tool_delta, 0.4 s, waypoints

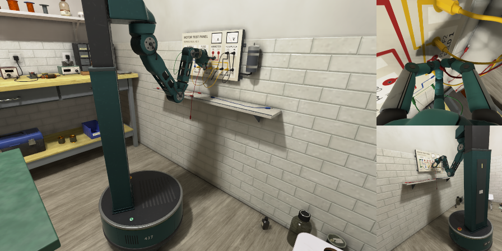R 115 116 1436, 26 60 76, -74 63 -24, 6, tips 0 -7 149, 11 6 152, -12 7 152. Base. Camera 1133, 0 37 93, 100 -1 0

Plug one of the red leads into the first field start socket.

R500496507504500500494t500502499i489494494m510494495 B500500500
